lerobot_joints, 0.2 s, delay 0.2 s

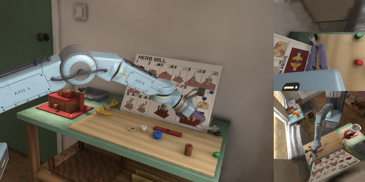R joints -3 61 11 55 -91 33 -92, 893 45 91, 82 -26 -51, -38 -91 -15, 7. Torso joints 361. Base. Camera 410 -625 429, 29 91 -30, 96 -28 7
{"j1.pos": -3.4, "j2.pos": 61.4, "j3.pos": 11.3, "j4.pos": 54.9, "j5.pos": -90.8, "j6.pos": 32.5, "j7.pos": -91.8, "grip.pos": 9, "t1.pos": 361.1, "forward.pos": 0.0, "left.pos": 0.0, "turn_left.pos": 0.0}

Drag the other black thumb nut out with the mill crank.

{"j1.pos": -3.5, "j2.pos": 61.6, "j3.pos": 11.6, "j4.pos": 54.2, "j5.pos": -90.2, "j6.pos": 33.0, "j7.pos": -92.9, "grip.pos": 0, "t1.pos": 361.1, "forward.pos": -0.1, "left.pos": -0.2, "turn_left.pos": 0.0}
